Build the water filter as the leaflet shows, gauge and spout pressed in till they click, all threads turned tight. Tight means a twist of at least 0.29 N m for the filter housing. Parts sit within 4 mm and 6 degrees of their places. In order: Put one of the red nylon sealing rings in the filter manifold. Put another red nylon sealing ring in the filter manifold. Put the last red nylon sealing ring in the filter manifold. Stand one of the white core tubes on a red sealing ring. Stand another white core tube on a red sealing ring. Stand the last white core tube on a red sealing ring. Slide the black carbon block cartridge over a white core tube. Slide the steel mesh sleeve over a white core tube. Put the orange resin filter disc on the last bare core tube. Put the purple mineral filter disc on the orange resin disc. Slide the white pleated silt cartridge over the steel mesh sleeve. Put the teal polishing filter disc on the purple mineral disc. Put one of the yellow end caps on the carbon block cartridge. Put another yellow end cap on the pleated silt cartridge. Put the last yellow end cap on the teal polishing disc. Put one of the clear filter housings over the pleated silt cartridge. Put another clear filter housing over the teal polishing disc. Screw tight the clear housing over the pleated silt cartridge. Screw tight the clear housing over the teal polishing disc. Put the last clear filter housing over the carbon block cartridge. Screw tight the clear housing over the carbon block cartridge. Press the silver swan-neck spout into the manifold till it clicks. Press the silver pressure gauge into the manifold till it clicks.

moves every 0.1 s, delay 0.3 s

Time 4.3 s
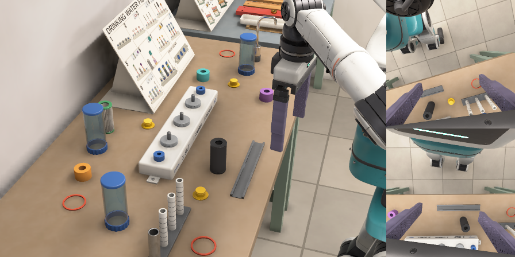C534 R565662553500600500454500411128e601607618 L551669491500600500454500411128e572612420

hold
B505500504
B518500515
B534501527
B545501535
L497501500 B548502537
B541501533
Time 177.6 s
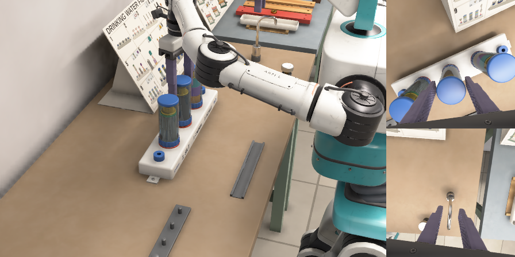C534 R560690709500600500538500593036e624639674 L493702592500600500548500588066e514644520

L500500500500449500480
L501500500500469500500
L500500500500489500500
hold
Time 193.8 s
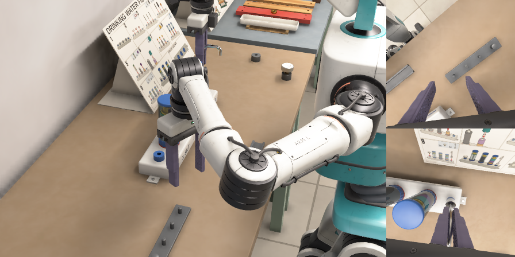C534 R508705634500600500532500595009e579631659 L498708503500600500426500433069e524652433

R501499500500500500513
hold
hold
R500500500
R499498500
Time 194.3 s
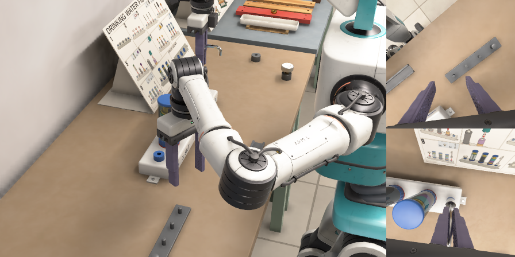C534 R508705634500600500532500595010e579631659 L498707503500600500425500433069e524652433

R500485500
R500469500
R501457500
R503452500e504479492
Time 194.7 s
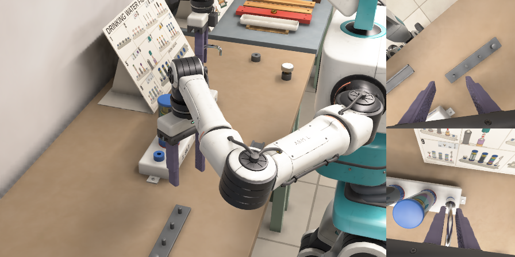C534 R508703635500600500532500595022e579631659 L498707503500600500425500433069e524652433

R510453501500498499500
R518460503500496500505
R523477504499491501500
R526494505498485501509
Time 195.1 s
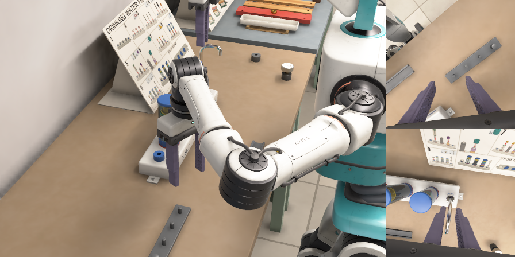C534 R509684635499600500532500595022e581624657 L498708503500600500425500433069e524652433

R531508506498483501500
R536516508498483501505
R539519510497482501500
R538519511497482502504
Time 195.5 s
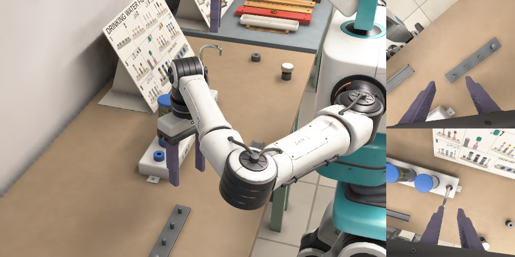C534 R520676636498600498515502599031e590622660 L498707503500600500425500433069e524652433

R537519513498483502500
R536519514499483502504
R535519516499483502500
R534519518498483502505
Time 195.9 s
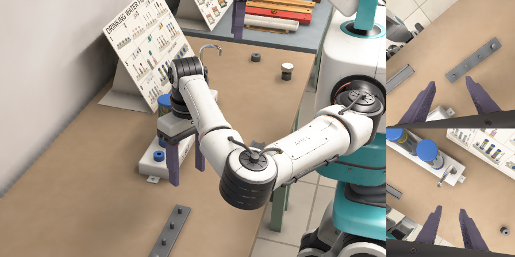C534 R537685641495600494488505599040e607630670 L498707503500600500425500433069e524652433

R533519520498482502500
R533519522499482502504
R532519523499483502500
R531519524499483503504
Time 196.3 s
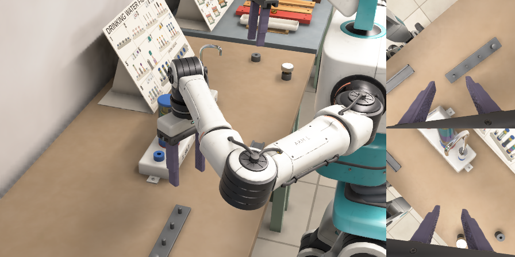C534 R552693648493599490462506592049e625642675 L498707503500600500425500433069e524652433

R530519525500483503500
R530519527500483503505
R528519528500483503500e528524488
R527519528500483504500
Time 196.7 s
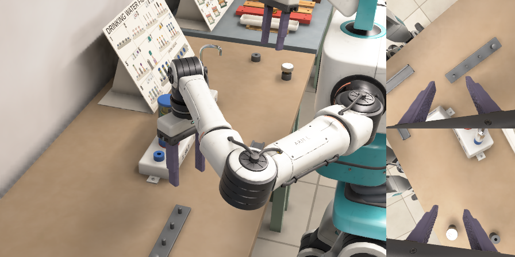C534 R566702659491599487439505579057e642654673 L498707503500600500425500433069e524652433

R522521524500485503500
R517525518500488502500
R509528511
R504527505501498500503
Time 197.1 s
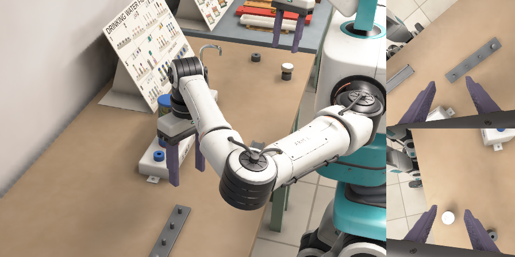C534 R579710671489598483421501561062e656664668 L498707503500600500425500433069e524652433

R501517502
hold
hold
hold
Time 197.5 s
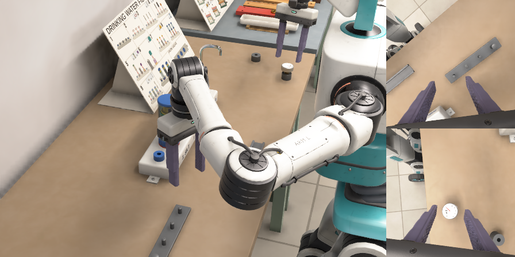C534 R582722675489598482416500554062e660667665 L498707503500600500426500433069e524652433

hold
hold
R500511500500501500500e502505498
R500521500500502500500
R500520500
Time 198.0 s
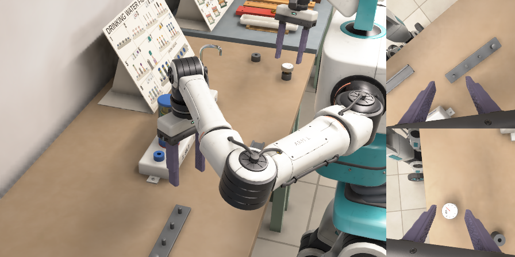C534 R582722675489598483416500554065e661667665 L498707503500600500425500433069e524652433

R500514500
R500506500
hold
R500500500
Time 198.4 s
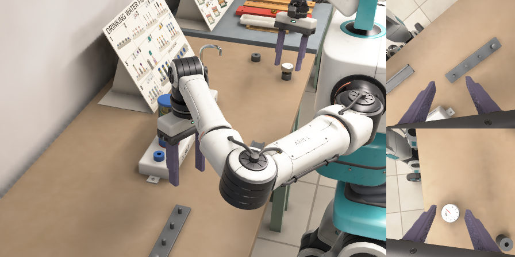C534 R582729675489598483417500555065e661668664 L498707503500600500425500433069e524652433

R500500500500500500460
R500500500500500500460
R500500500500500500460
hold
R500500500500500500460
R500500500500500500460
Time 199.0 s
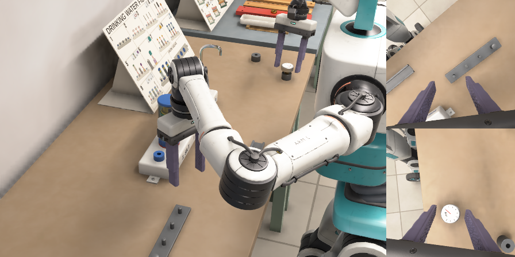C534 R582730675489598483417500555065e661668664 L498707503500600500425500433069e524652433

R500497500
R500484500
R499469499
R493459492e490498506
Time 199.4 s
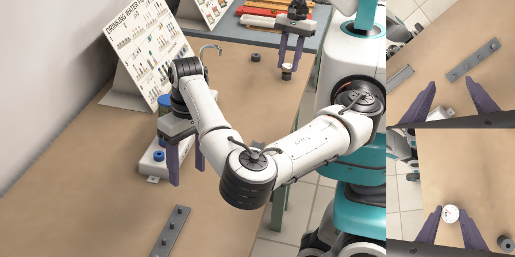C534 R582730675489598483417500555040e661668664 L498707503500600500425500433069e524652433

R486459483
R478469472
R471481464499500500500
R468487460
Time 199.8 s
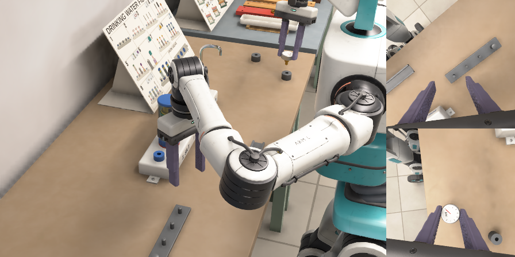C534 R580716672488598483417500555040e660668665 L498707503500600500425500433069e524652433

R467487459
R467488459
R467488460
R467488459
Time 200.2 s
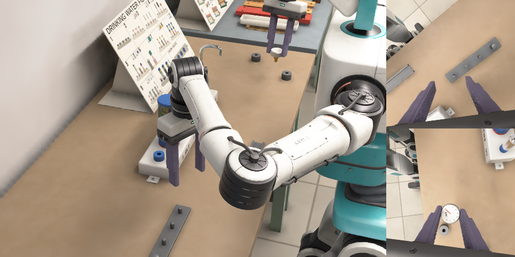C534 R568707657489598483417500555040e650660671 L498707503500600500425500433069e524652433

R467488459e457470502
R467488460e456469498
R466487460e456471495
R466487459e454474491
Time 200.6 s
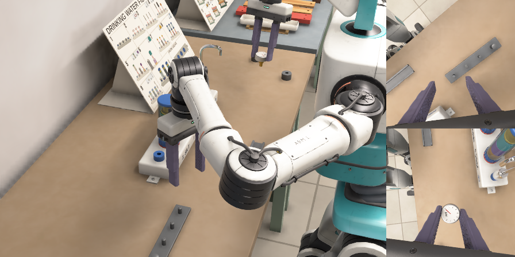C534 R553702639489598483417501555040e633648675 L498707503500600500425500433069e524652433

R467488460e455476487
R466488460e455478483
R466487459e456480480
R467487460e457482476
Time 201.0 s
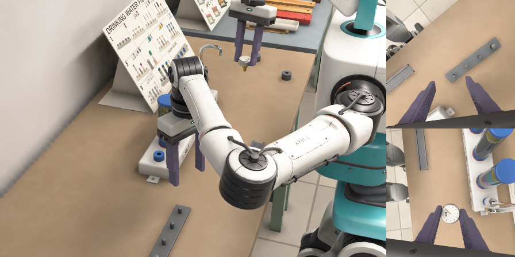C534 R539697621489598483417500555040e612635673 L498707503500600500425500433069e524652433

R467488460e459484473
R467488460e461486471
R467488459e463488468
R467488460
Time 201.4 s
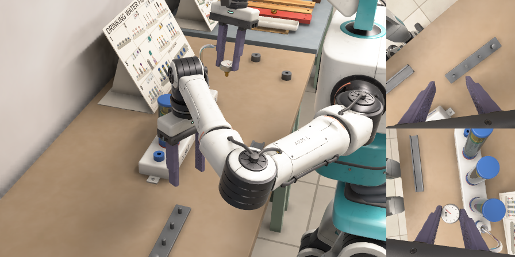C534 R524691603489598483417501555040e592626664 L498707503500600500425500433069e524652433

R467487460
R467487460
R468488460
R467488460
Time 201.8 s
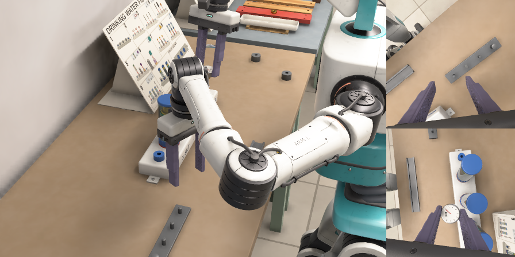C534 R510686585489598483417501555040e575620649 L498707503500600500425500433069e524652433

R467489460
R467493460
R467500461
R471516465
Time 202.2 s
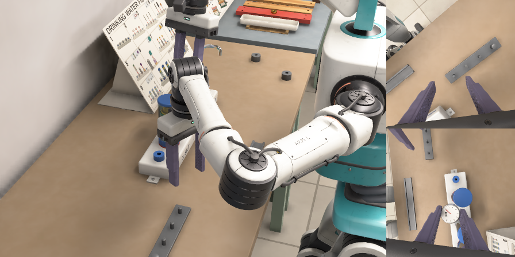C534 R495681567490598483417501555040e561620630 L498707503500600500425500433069e524652433

R476531472
R484543484
R492550494e492520498
R497553499e494519505
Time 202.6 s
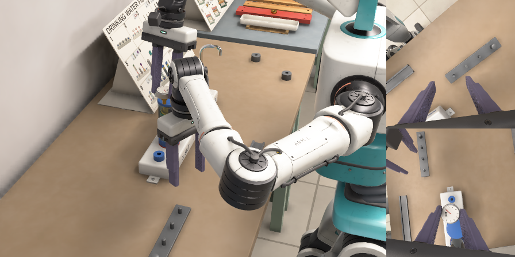C534 R482685551490598483417501555040e551625608 L498707503500600500425500433069e524652433

R499551501
R500541501
R500528500
R500514501
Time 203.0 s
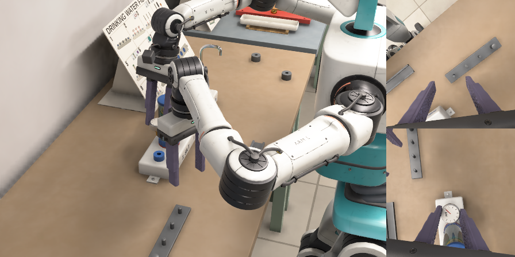C534 R479706548489598483417500555040e547635604 L498707503500600500425500433069e524652433

R500504500
R500500500
hold
hold
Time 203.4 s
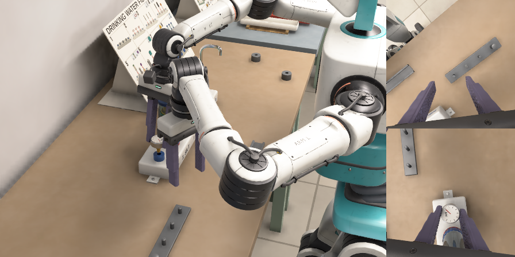C534 R479717548488598483417500556040e546641605 L498707503500600500425500433069e524652433

R500501501
R500502500
R501505500
R501507500
R500508500
R500508500
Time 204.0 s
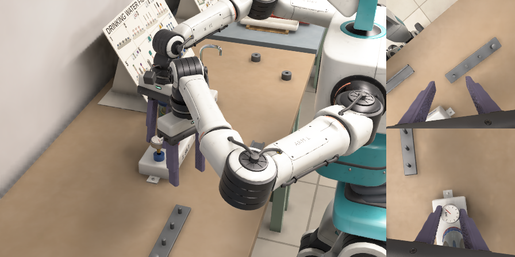C534 R479717548489598483417500555040e546641605 L498707503500600500425500433069e524652433

hold
R500501500
hold
R500500500
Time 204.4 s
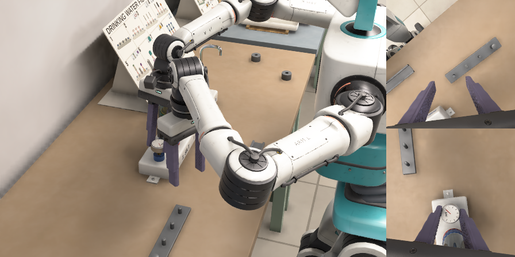C534 R479721548489598483417500555040e546643605 L498707503500600500425500433069e524652433

R500501500
R500505500
R500510500
R500513500
R500516500
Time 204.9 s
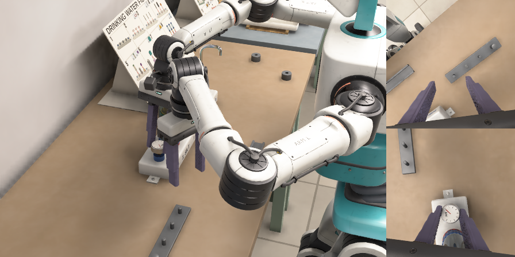C534 R479721548489598483417500555040e546643605 L498707503500600500425500433069e524652433

R500516500
R500515500
R500510500
R501505500
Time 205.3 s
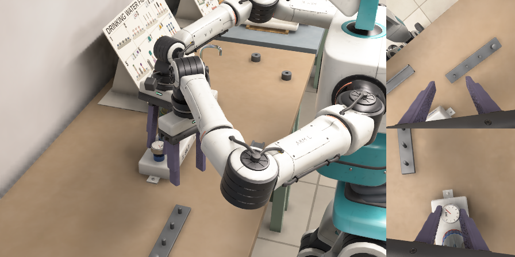C534 R479722548488598482417500556040e545644605 L498707503500600500425500433069e524652433

R501500500
R500497500
hold
hold
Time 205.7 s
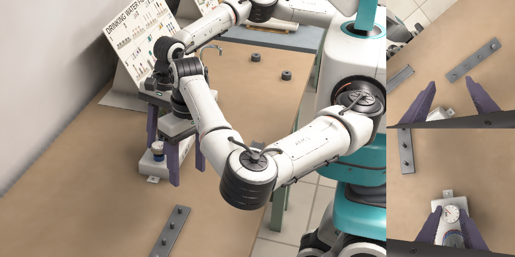C534 R479722548488598482417500556040e545643606 L498708503500600500425500433069e524652433

R500498500
R500499500500499500514
R500500500
R500500500500500500500
hold
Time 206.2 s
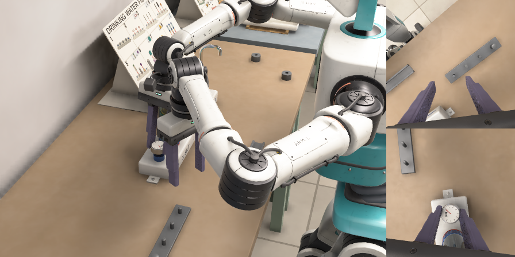C534 R479722548489598483417500555040e545643605 L498707503500600500426500433069e524652433

hold
hold
R501498500
R501488499
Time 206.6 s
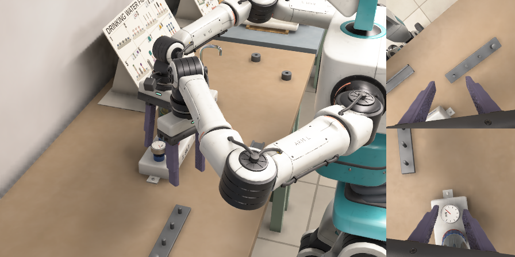C534 R479722548489598483417500555054e545643605 L498707503500600500425500433069e524652433

R502476498
R506467494
R510462489
R513462485
R515465483
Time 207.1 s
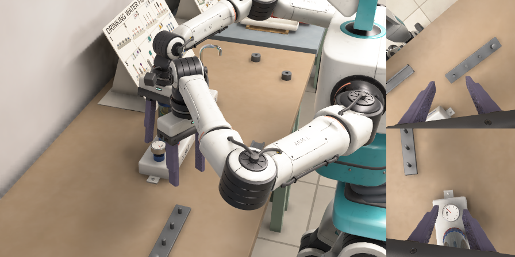C534 R480716547489598483417500555054e546641605 L498707503500600500425500433069e524652433

R513471485
R509479489
R505489494
hold
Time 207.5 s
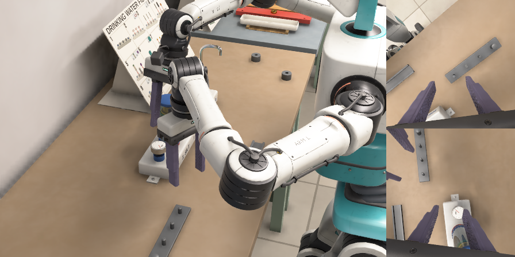C534 R485700541488598483417500555054e548631604 L498707503500600500425500433069e524652433

hold
hold
hold
hold
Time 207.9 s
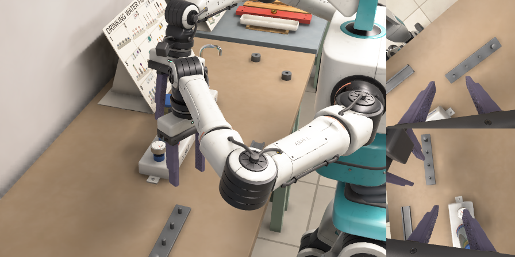C534 R487694538489598483417500555054e549628602 L498707503500600500425500433069e524652433

hold
R499501500
hold
hold
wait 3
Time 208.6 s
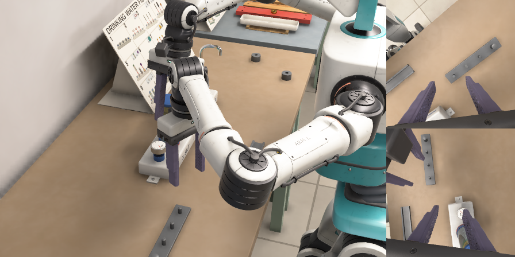C534 R487694538489598483417500555054e549628602 L498707503500600500425500433069e524652433

hold
hold
hold
hold
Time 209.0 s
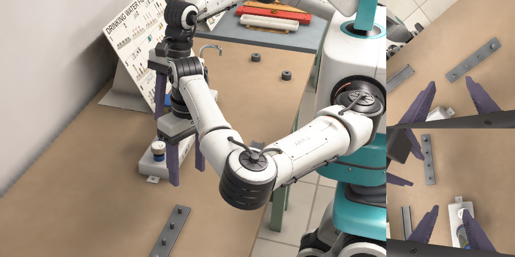C534 R487694538489598483417500555054e549628602 L498707503500600500425500433069e524652433

hold
hold
hold
hold
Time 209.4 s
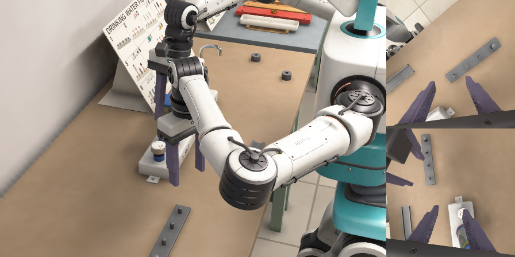C534 R487694538489598483417500555054e549628602 L498707503500600500425500433069e524652433

done
